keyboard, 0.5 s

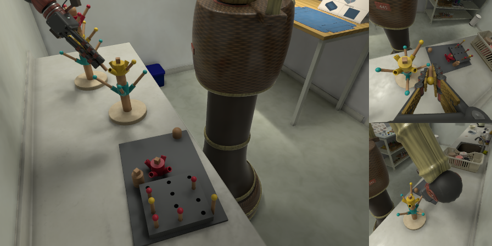R -302 402 807, 62 75 -22, 0 -28 -96, 10. Base. Camera 697, 0 65 76, 100 1 0

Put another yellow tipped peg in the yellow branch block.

> a23 f15 w107 i5 e19 l5 x4
